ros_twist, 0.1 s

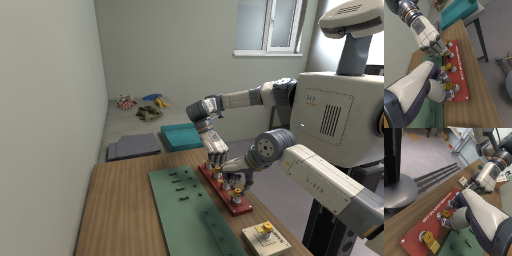R 429 -133 64, 0 0 -100, -30 96 0, 13, tips 15 27 125, 15 66 126, 6 44 68, -10 40 62, -22 41 55. L 430 8 65, 0 1 -100, -29 96 1, 12, tips 16 -28 124, 15 -66 125, 7 -43 66, -10 -41 59, -22 -41 54. Base. Camera 740 439 457, -32 -88 -35, -94 34 0

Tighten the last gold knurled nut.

right_twist: {linear: {x: -0.007, y: 0.004, z: 0.002}, angular: {x: 0.04, y: 0.04, z: 1.39}}
right_gripper: {position: 0.013}
right_thumb: {thumb_x: 0.000, thumb_y: 0.000, thumb_z: 0.000}
right_index: {index_x: 0.000, index_y: 0.000, index_z: 0.000}
right_middle: {middle_x: 0.000, middle_y: -0.010, middle_z: 0.025}
right_ring: {ring_x: 0.000, ring_y: 0.006, ring_z: 0.010}
right_little: {little_x: 0.000, little_y: 0.000, little_z: 0.000}
left_twist: {linear: {x: 0.013, y: 0.003, z: 0.007}, angular: {x: -0.02, y: -0.01, z: 1.34}}
left_gripper: {position: 0.012}
left_thumb: {thumb_x: 0.000, thumb_y: 0.000, thumb_z: 0.000}
left_index: {index_x: 0.000, index_y: 0.000, index_z: 0.000}
left_middle: {middle_x: 0.000, middle_y: -0.014, middle_z: 0.028}
left_ring: {ring_x: 0.000, ring_y: 0.001, ring_z: 0.045}
left_little: {little_x: 0.000, little_y: 0.000, little_z: 0.000}
cmd_vel: {linear: {x: 0.000, y: 0.000}, angular: {z: 0.00}}
